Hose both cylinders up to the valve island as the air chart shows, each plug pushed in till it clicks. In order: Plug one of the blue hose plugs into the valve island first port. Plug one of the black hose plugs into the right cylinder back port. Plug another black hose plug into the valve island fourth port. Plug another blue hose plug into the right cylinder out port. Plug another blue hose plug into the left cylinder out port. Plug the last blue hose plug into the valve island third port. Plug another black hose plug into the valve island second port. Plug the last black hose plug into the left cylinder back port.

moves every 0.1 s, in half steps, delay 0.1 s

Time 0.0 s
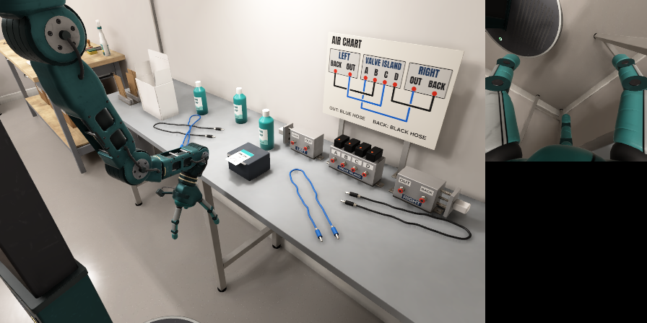C533 R442693457500600500559500581148t500416653i573542653m427542653e419609420

hold
R504496498505508497500t500506500i495497500m505497500
R511490493515522492500t500512500i490494500m510494500
R520484488516540490500t500511500i490494500m510494500
R529478485515554492500t500509500i491495500m509495500
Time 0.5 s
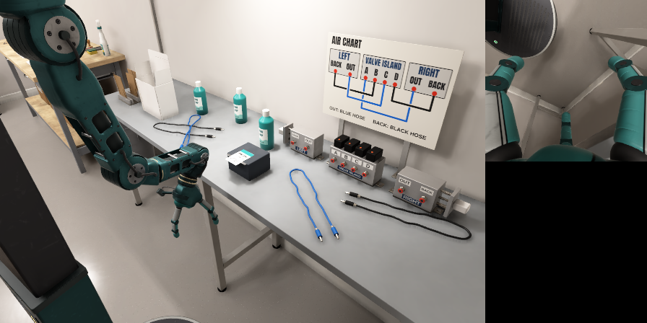C533 R443692456504600506567493574135t500424653i565538653m435538653e417610416

R534474484511560496500t500506500i491495500m509495500
R536474486510564501500t500505500i491495500m509495500
R537472487509566502500t500505500i491495500m509495500
R539472486506566502500t500507500i491495500m509495500
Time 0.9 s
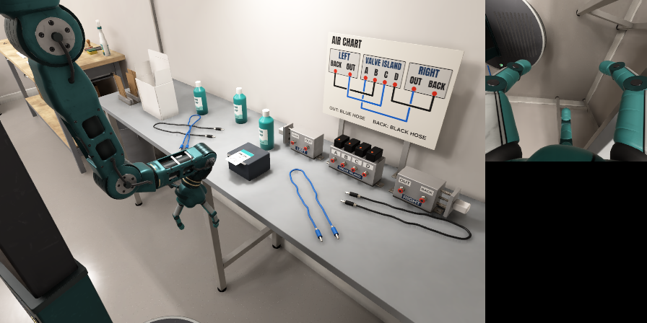C533 R451686453510599511592487536113t500433653i555532653m445532653e415611410

R540472484503566505500t500508500i490495500m509495500
R540470484504566508500t500508500i490494500m510494500
R543468484502566510500t500508500i490494500m510494500
R544468482501564511500t500508500i490494500m510494500
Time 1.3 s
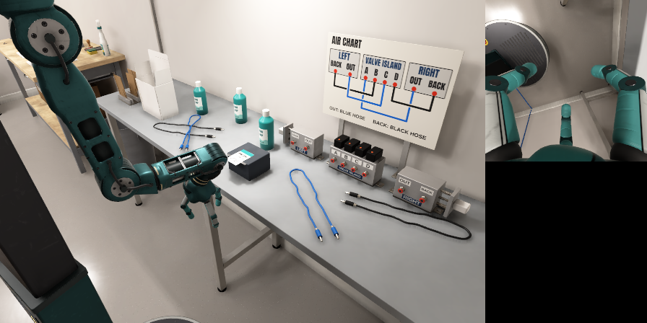C533 R459680450510599509599491489090t500442653i544525653m456525653e415611408

R545466484500564513500t500508500i490494500m510494500
R548466483497564513500t500508500i489494500m511494500
R548466483498566509500t500511500i489494500m511494500
R544466482500566503500t500512500i489494500m511494500
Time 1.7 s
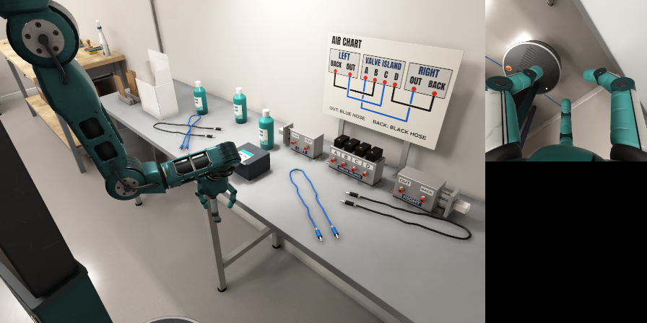C533 R469673446504600505583499445065t500452653i532518653m468519653e420610409

R542466481501566498500t500513500i495497500m505497500
R542468481501566498500t500513499i496497499m505497499
R543468484501566498500t500507499m502499499
R543468484501566496500t500509497i486492495m514492495
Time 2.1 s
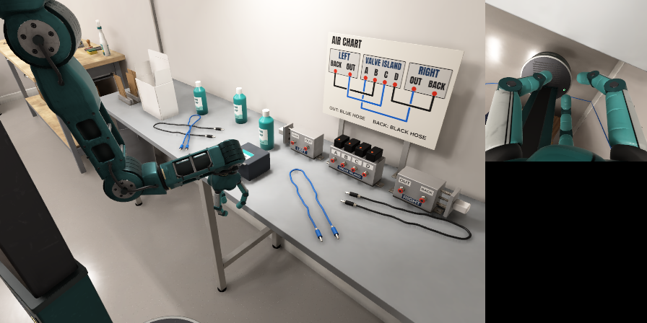C533 R478666442506600503548500412042t500468653i524514653m476514653e420610407

R544466482501566496500t500502500i499499500m501499500
R545466481500566497500t500503501
R545466484500566497500t500500501i501501500m499501500
R545466484498566496500t500512495i485491492m515491492
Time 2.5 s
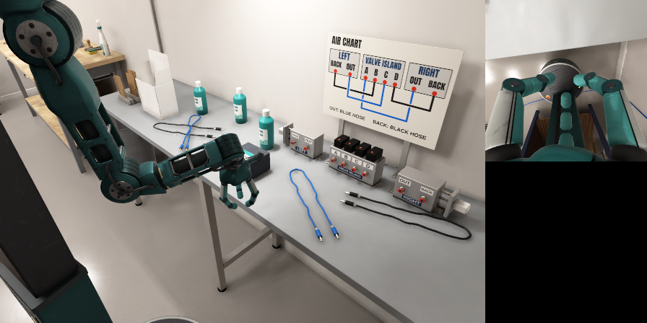C533 R489658438509600500496500400034t500472652i521512652m479512652e419610406

R545466484498566496500t500501500i502501501m498501501
R547464482498566496500
R547464482500568497500
R547464482500568497500
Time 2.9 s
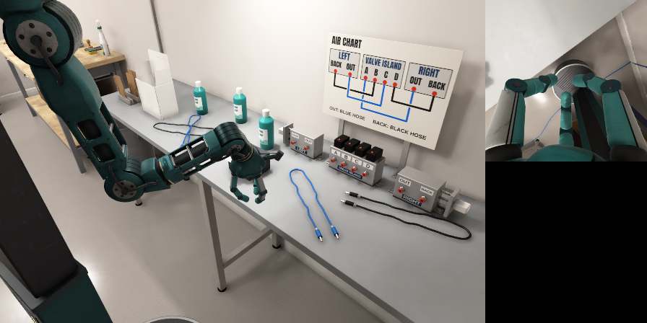C533 R497652434509599495455500411031t500475652i520511652m480511652e421610407

R545466484497564497500
R544468485497560497500
R536472489497550497500
R526480491498538499500
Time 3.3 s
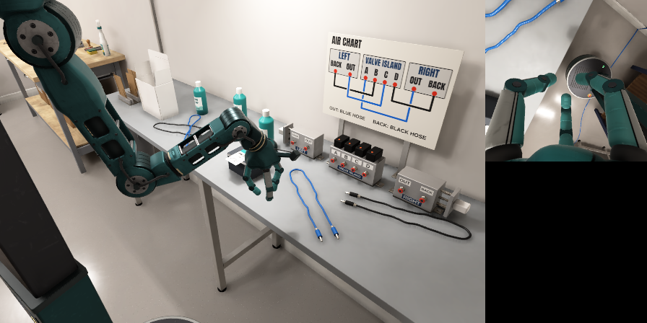C533 R507645431508599490420500440036t500474652i522513653m478513653e427609409

R515488495498522499500
hold
hold
R498500499500500500500
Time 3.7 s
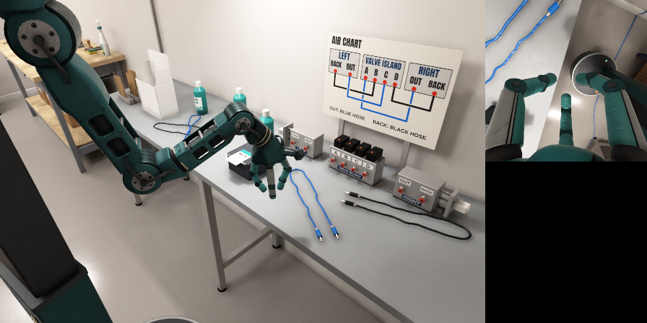C533 R510642430507599489413500451036t500474652i522513653m478513653e431608410

B504500496
R500500500 B516500484
B531499468
R506502505 B544498454
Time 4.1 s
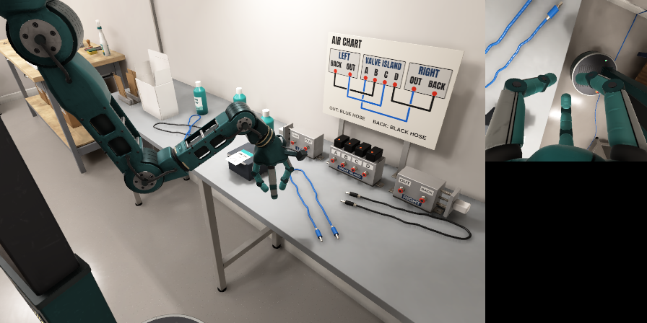C533 R512642429507599489411501454036t500474652i522513653m478513653e432608412

R509506507 B554497445
B559497441
R504502501 B560497441
B554497445
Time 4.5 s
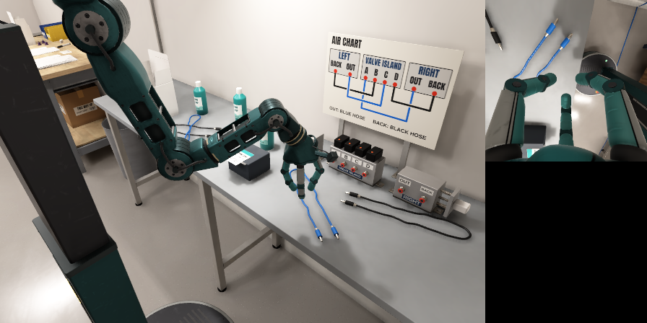C533 R533643428504599487405500469036t500474652i522513653m478513653e449608422

B546498453
B533499467
B518499483
hold
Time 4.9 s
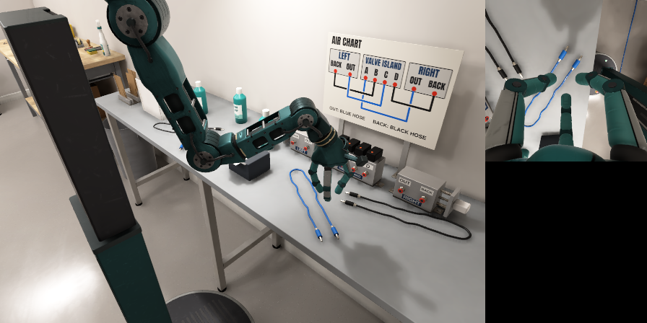C533 R549643424502599487402500481036t500474652i522513653m478513653e466608429

R492496499
hold
hold
hold
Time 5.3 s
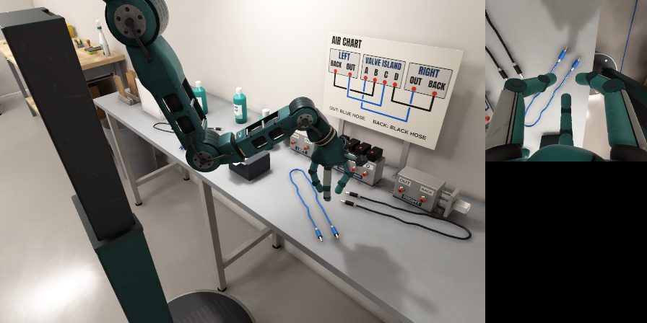C533 R548642423503599487402500481036t500474652i522513653m478513653e468608430

B500500500
R502506501
R498518499e500518500
R496534498e500536500
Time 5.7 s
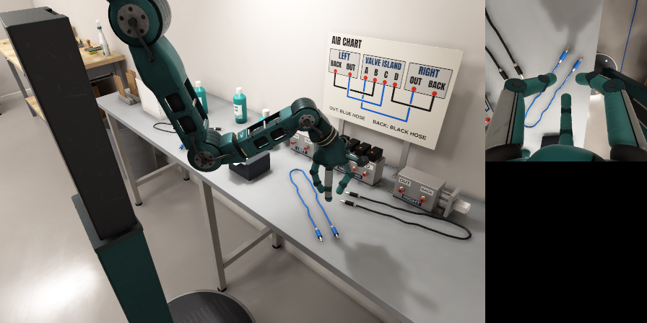C533 R549643424503599487402500481036t500474652i522513653m478513653e467608430

R498548499e498546499
R502554501e496544500
R502550501e498542499
R500538500e500542500
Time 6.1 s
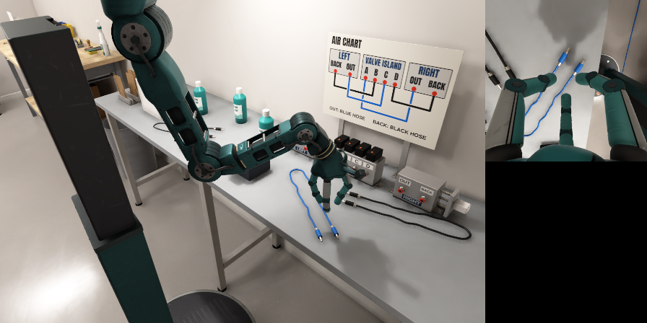C533 R548655424503599487402500481036t500474652i522513653m478513653e467618430

R498524499e504542500
hold
R500502500
hold
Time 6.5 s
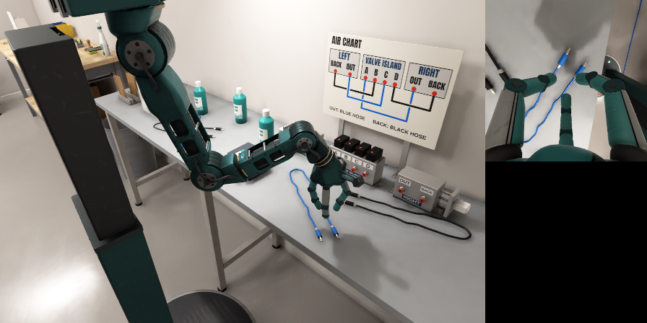C533 R548658423503599487402500481036t500474652i522513653m478513653e468624430

hold
hold
R504524495500504500500
R511548489500508500500
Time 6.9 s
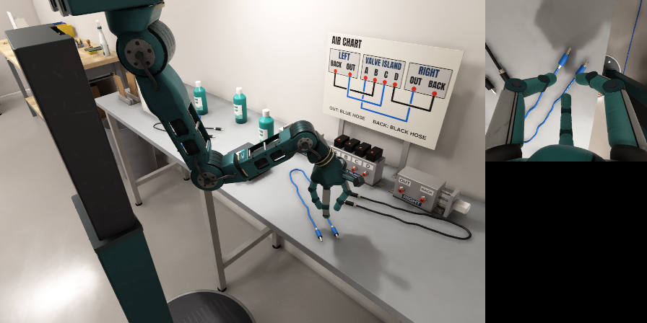C533 R549659423503599487402500482036t500474652i522513653m478513653e467624430

R512560487500508500500
R513558488500508500500
R508550490
R503538493t500502500i497498500m503498500
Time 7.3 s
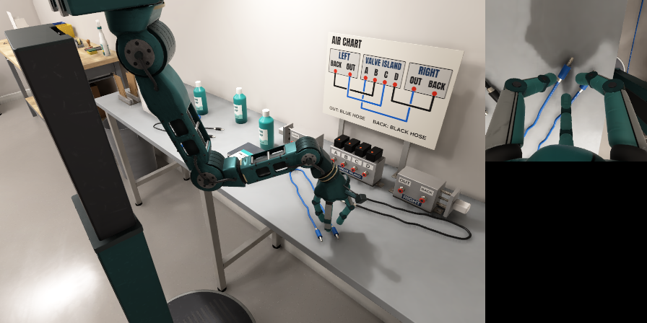C533 R551671421501599487401500487036t500474652i522513653m478513653e468624429

R500526496t500505500i495497500m505497500
R498516499
Rt500505500i495497500m503498501
Rt500505500i495497499m502499501
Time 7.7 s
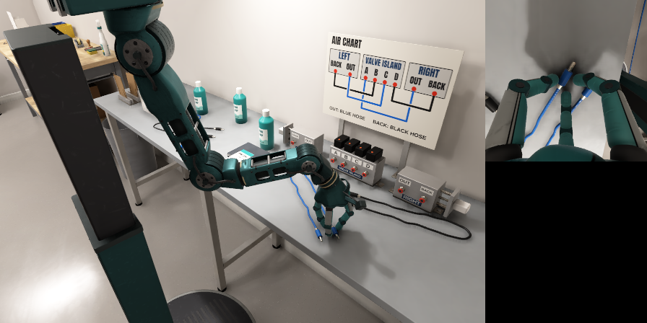C533 R551674421502599488401500487025t500478652i518511653m484510651e467624429

R502512496i495497500m501499502
Rt500504501i495497500m501499502
Rt500499501i501500500m501499502
Rt500498500i501500499m502499501
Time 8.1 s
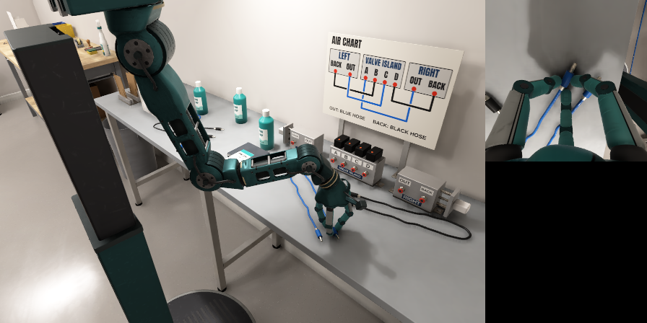C533 R552674421503599488401501487016t500482653i514508653m487508651e467624429

Rm503498501
R497514497t500508497i489494495m506497497
Rt500520490i475485484m519489486
Rt500531482i464479471m530483473
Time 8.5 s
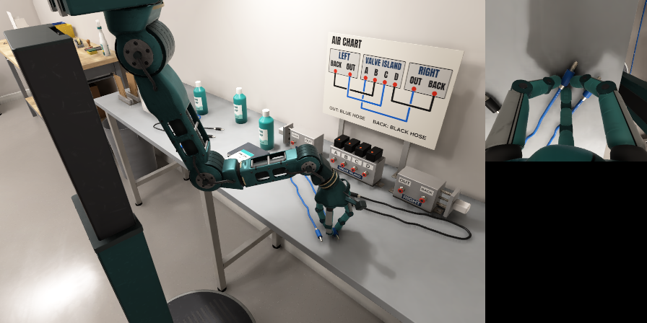C533 R552674420503599488401501487012t500483652i512507651m491505651e467624429

Rt500532480i466480469m532482470
Rm528484473
hold
hold
hold
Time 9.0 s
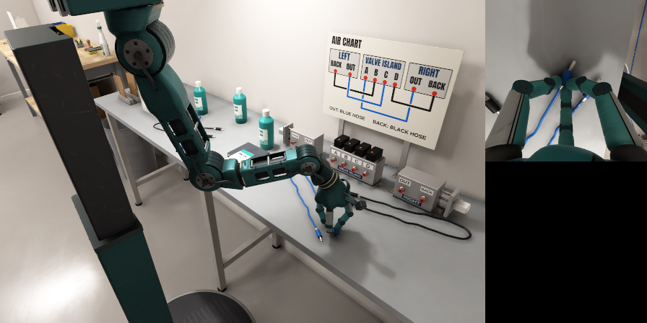C533 R552674420503599487401502487005t500483651i508504650m495503648e467624429

R494486498
R496462500498498504500
R501442509499490502500t500531481i471483473m525485476
R500442522499476502500t500525487i476486481m520489484
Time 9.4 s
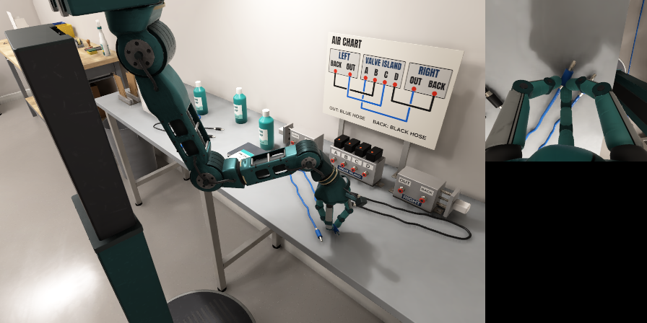C533 R551669420502599487401500486005t500483652i507504650m495503648e467624429

R499458539499460502500t500524487i477487482m519489485
R498478551498446504500
R500490558498438504500
R499492560498436504500t500526486i476486480m520488483
